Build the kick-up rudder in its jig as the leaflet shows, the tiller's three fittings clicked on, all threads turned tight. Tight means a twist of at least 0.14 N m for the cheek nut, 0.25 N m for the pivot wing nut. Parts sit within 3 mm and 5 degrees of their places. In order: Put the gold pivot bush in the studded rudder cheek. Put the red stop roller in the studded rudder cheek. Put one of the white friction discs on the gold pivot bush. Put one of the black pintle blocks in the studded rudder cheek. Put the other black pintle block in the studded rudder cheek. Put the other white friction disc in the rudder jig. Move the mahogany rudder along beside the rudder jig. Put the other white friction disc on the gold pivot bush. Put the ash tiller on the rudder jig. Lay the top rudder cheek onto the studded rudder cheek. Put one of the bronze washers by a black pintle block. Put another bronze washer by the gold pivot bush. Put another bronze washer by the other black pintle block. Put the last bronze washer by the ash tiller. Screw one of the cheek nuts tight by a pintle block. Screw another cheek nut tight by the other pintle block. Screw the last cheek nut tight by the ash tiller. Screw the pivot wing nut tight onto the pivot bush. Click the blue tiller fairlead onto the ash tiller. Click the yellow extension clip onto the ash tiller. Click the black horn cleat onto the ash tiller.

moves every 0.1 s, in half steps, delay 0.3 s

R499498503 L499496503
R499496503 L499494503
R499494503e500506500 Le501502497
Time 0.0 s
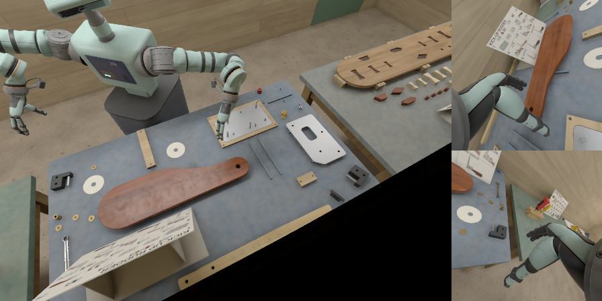C559 R309656378500600500471500404081t513490603i518589604m503590605e251607439 L491667377500600500529500596080t513510603i518411604m503411605e501657463

Re498514501 Le501506497
R499496503e497518499 Le500508496
Re497518499 Le500508496
Re499520498 Le500508496
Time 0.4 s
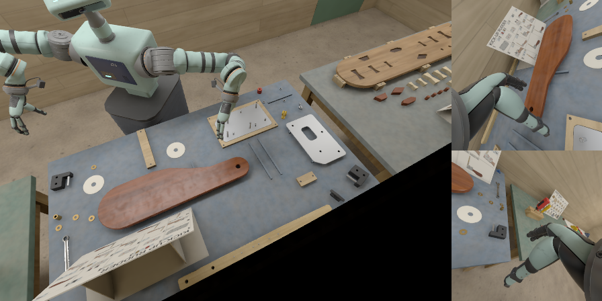C559 R309656378500600500471500404081t513490603i518589604m503590605e251609439 L491667377500600500529500596080t513510603i518411604m503411605e502657462

R500498504e498524496 Le499510494
R499498503e498520496 L499496503e498510496
Re499514498 L499498503e498506496
hold
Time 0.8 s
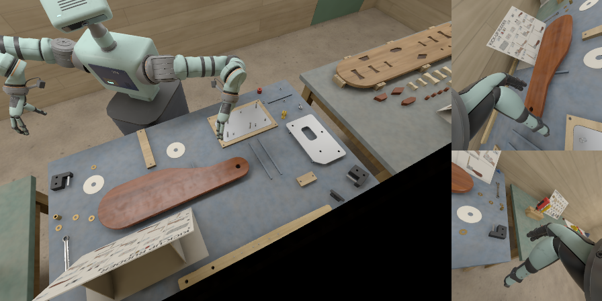C559 R309656378500600500471500404081t513490603i518589604m503590605e251613438 L491667377500600500529500596080t513510603i518411604m503411605e502659461

hold
hold
hold
R498500501
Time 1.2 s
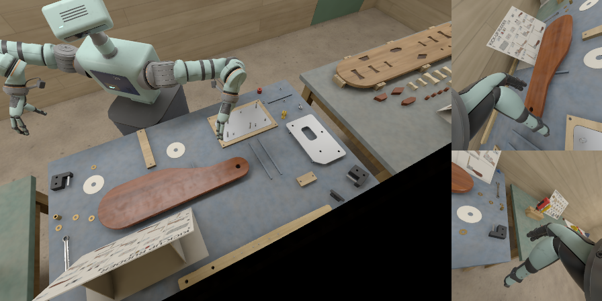C559 R309656378500600500471500404081t513490603i518589604m503590605e251615438 L491667377500600500529500596080t513510603i518411604m503411605e501660461

hold
R499500503499500498500
R502502505501502493500
R509504509505502487500
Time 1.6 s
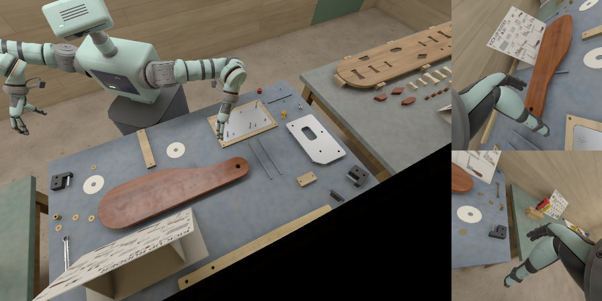C559 R309656378500600500471500404081t513490603i518589604m503590605e251615438 L491667377500600500529500596080t513510603i518411604m503411605e501660461

R517506512508504479500
R522508514511506471500e493508508
R530508517516510462500e490508511
R536506521518514452500e490516511
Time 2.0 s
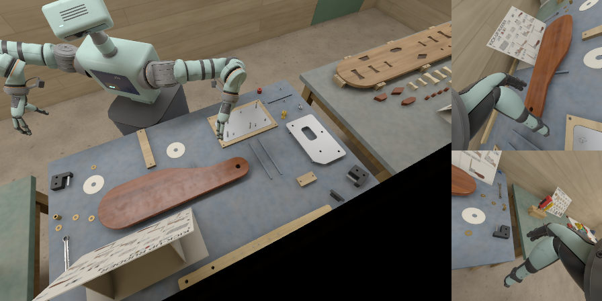C559 R313658379513599505469509405081t513490603i518589604m503590605e250617438 L491667377500600500529500596080t513510603i518411604m503411605e501660461

R541500523521516444500e487520515
R547490525526522436500e486522517
R550476523531528429500e485522520
R548462518535532422500e486524522
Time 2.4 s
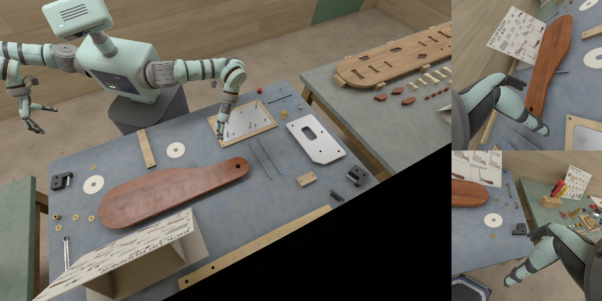C559 R321659383544589514467531411081t513490603i518589604m503590605e248620441 L491667377500600500529500596080t513510603i518411604m503411605e501660461

R544444511540538414500e486524526
R536428501546544409500e485524529
R521414488553550403500e487522530
R499406474558554401500
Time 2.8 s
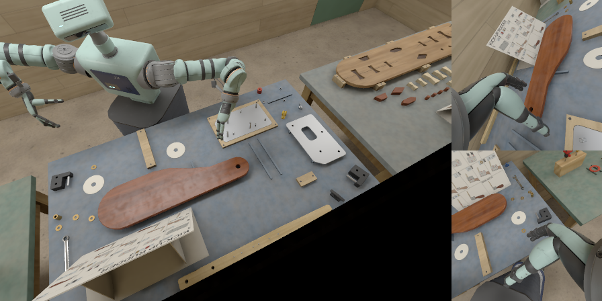C559 R333649387588545515477570433081t513490603i518589604m503590605e245624445 L491667377500600500529500596080t513510603i518411604m503411605e501660461

R474402457565558398500
R446404443570560393500
R419416434571560391500
R395438429575560389500
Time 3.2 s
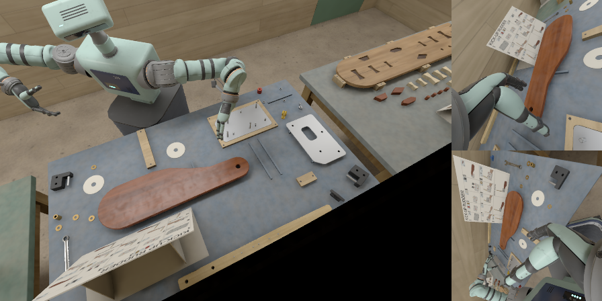C559 R334627380594473479521594473081t513490603i518589604m503590605e242629452 L491667377500600500529500596080t513510603i518411604m503411605e501660461

R374464432577560390500
R362490438577560390500
R359518450575560389500
R362544466574560392500
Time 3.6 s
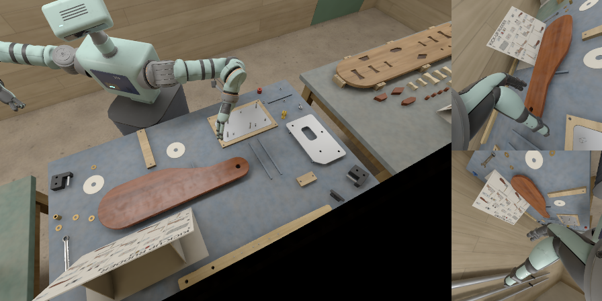C559 R310613362532449421582557496081t513490603i518589604m503590605e241631461 L491667377500600500529500596080t513510603i518411604m503411605e501660461

R370564485571560395500e503492531
R383576505567558401500e503498530
R403584522563556407500e504496527
R422586536559556414500e506488523
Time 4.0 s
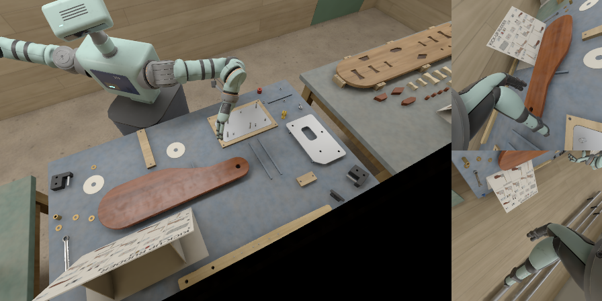C559 R278623353468504405594488467081t513490603i518589604m503590605e241630468 L491667377500600500529500596080t513510603i518411604m503411605e501660461

R442582546557554421500e506486519
R459574554552550430500e506488517
R474564558547546439500e507488515
R485554559544542447500e506488513
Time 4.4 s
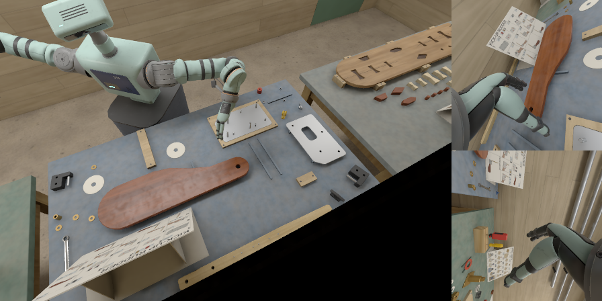C559 R259647362461573445546464419081t513490603i518589604m503590605e242628474 L491667377500600500529500596080t513510603i518411604m503411605e501660461

R495544557541536455500e506490508
R501532550535530462500
R505524544530526469500
R506516537524520476500
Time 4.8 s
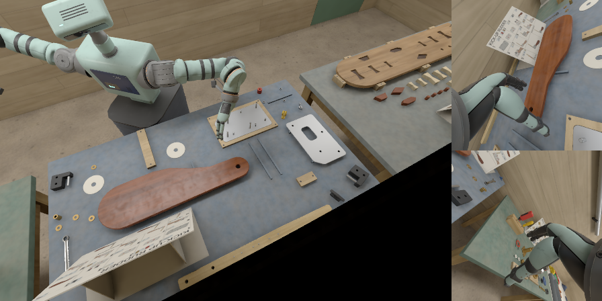C559 R257659374480595477511479403081t513490603i518589604m503590605e244625477 L491667377500600500529500596080t513510603i518411604m503411605e501660461

R506510528517514484500
R504506518510510489500
R502502510506506493500
hold
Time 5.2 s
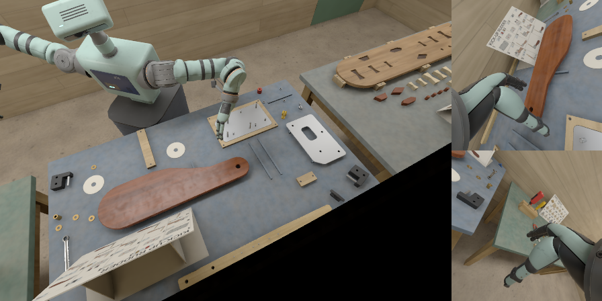C559 R258663382497600497493497400081t513490603i518589604m503590605e245623479 L491667377500600500529500596080t513510603i518411604m503411605e501660461

R499498503
hold
hold
hold
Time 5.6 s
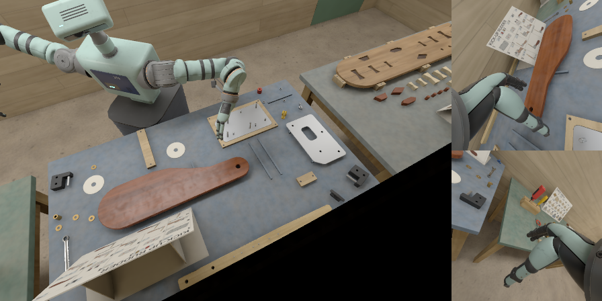C559 R259664383500600500490500400081t513490603i518589604m503590605e245623479 L491667377500600500529500596080t513510603i518411604m503411605e501660461

hold
R500496504
R500494504
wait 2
R501498502
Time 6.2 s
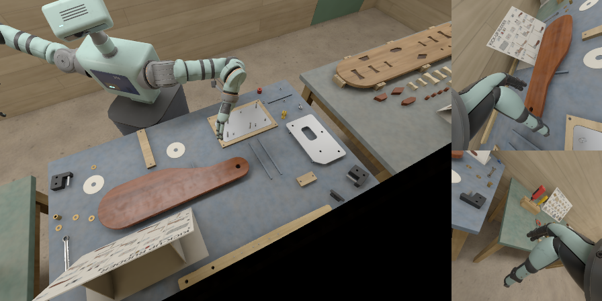C559 R259664383500600500491500400081t513490603i518589604m503590605e245623479 L491667377500600500529500596080t513510603i518411604m503411605e501660461

hold
hold
Li501500500
Li502500500m501500500
Lm502500500
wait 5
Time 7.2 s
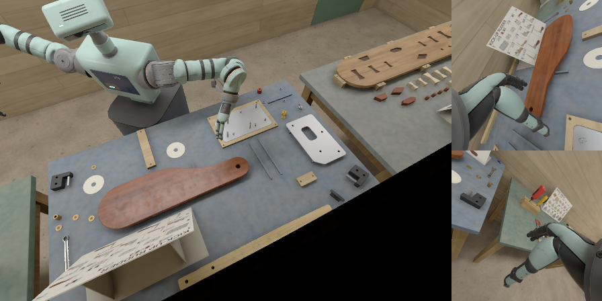C559 R259664383500600500491500400081t513490603i518589604m503590605e245623479 L491667377500600500529500596080t513510603i520411604m505411605e501660461

Le500526487
Re498502501 Le499550465
Le499556454
Le496554453
Le494552452
L494498501t500497501i500506501m500503500e493542451
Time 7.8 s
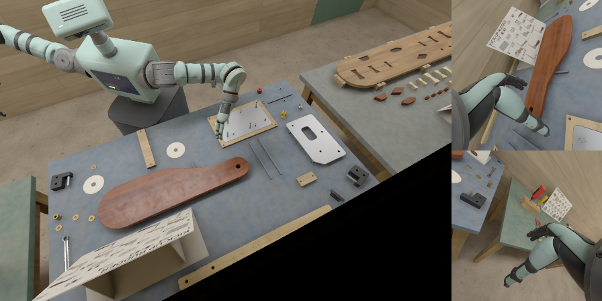C559 R259664383500600500491500400081t513490603i518589604m503590605e245623479 L491667377500600500529500596080t513510603i520411604m505411605e501669455

L472500491t500492501i500512501m500509500e497524464
L449502479t500489501i500514501m500512500e502504475
L427506470t500488500i500512500m500512500e503498468
L411508464500502500500t500489500i500511500m500512500e505496458
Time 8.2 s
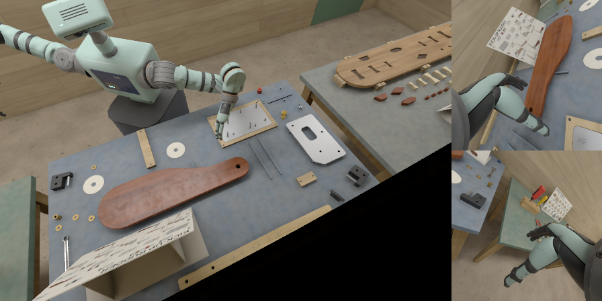C559 R259664383500600500491500400081t513490603i518589604m503590605e245623479 L489668376500600500529500596080t513508604i520417605m505414605e500678445

L406508462t500488500i500511500m500512500e506490451
L405508460t500487500i500506500m500512500e506484445
L405508460499502503500t500495500i500505500m500505500e505478438
L404508463t500496500i500503500m500505500e503470435
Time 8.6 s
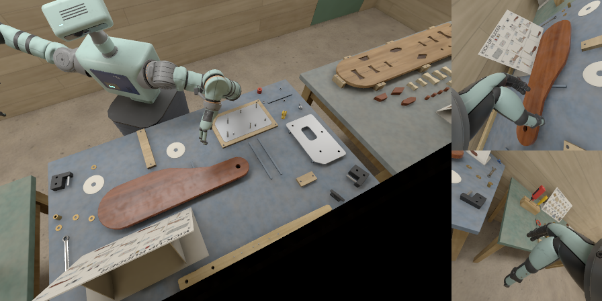C559 R259664383500600500491500400081t513490603i518589604m503590605e245623479 L470670368501600501530499595050t513494605i520432606m505429605e501676436

L404510463t500501500i500501500m500501500e499460430
L405508460498502501500t500492499i500504499m500505499e497454427
L403508461t500498500i500501500m500501500e494442424
L403508461497502503500t500494499i500504499m500503499
